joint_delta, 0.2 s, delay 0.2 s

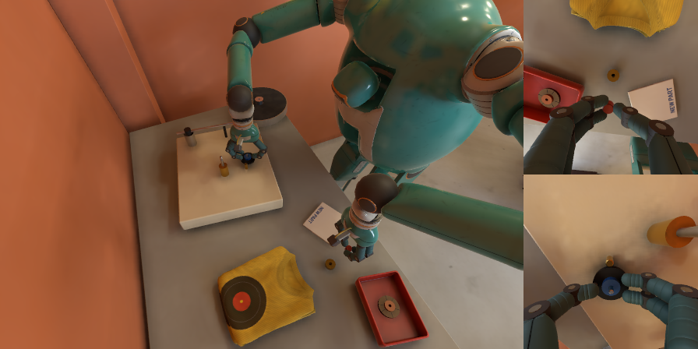R joints 73 44 -72 101 72 -84 103, 431 -109 809, 0 -1 -100, 85 -52 1, 28, tips 0 -23 129, 12 21 131, -12 22 130. L joints 58 85 -71 133 -107 70 -20, 306 297 829, 0 -1 -100, 10 -100 0, 6, tips 0 11 145, 12 -11 146, -12 -12 146. Torso joints 474. Base. Camera 573 471 1447, -19 -60 -78, -93 37 -5

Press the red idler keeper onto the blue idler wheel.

R505504504507506494503502t500499500i500501500m500501500 L590293525454512633779494t500495498i500504499m500505498 B500500500
